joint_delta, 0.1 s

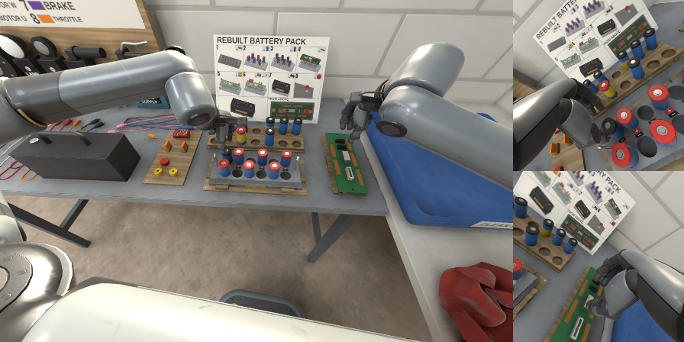R joints 52 72 -42 129 58 -80 60, 559 -172 164, 0 -1 -100, 100 9 0, 37, tips 17 20 123, 26 73 125, 6 74 125, -13 40 67. L joints 66 80 -58 120 -116 73 -115, 518 169 110, 0 0 -100, -100 -9 0, 36, tips 16 -21 123, 26 -73 125, 6 -73 124, -13 -42 57. Torso joints 547. Base. Head 9 52. Camera 124 12 496, 61 10 -78, 16 -99 0

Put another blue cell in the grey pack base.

R501499499498500500499501t500501500i500500500m500499500r500500500 L515463499406513491436501t500500500i500500500m500500500r500501506
